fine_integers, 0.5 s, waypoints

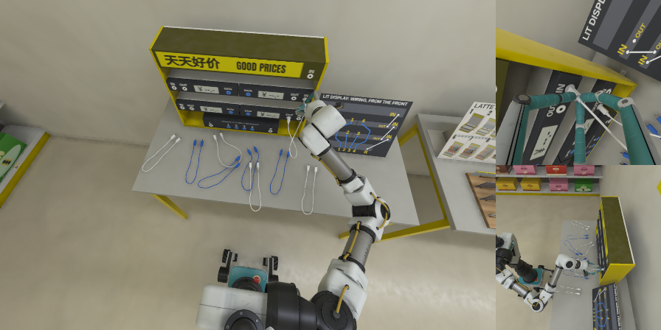R 806 -157 301, 80 10 -59, -60 10 -79, 6, tips 0 -11 197, 6 6 200, -5 7 200. Base. Camera 144 2 960, 45 7 -89, 14 -99 0
80558,-15741,30143,-15817,16683,-6867,552,0,-1070,19699,581,627,19974,-485,664,19988,0,0,0

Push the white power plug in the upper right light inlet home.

81350,-15632,29943,-17067,16429,-8729,910,0,-195,19407,-1294,-781,19056,1398,-824,19056,71,9,2
